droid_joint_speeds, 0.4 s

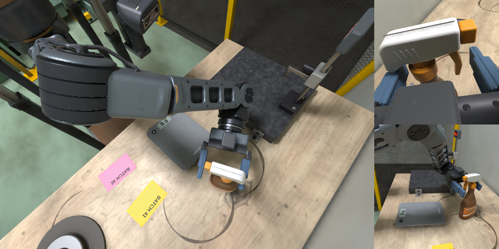R joints 7 116 -129 97 -113 111 -39, 912 59 159, 46 -85 -25, -88 -47 1, 94. Torso joints 290. Camera 923 -12 614, -36 25 -90, 72 68 -10

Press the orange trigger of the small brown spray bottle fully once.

[0.01, -0.01, -0.01, 0.03, 0.00, 0.01, 0.04, 0.00, 0.000]
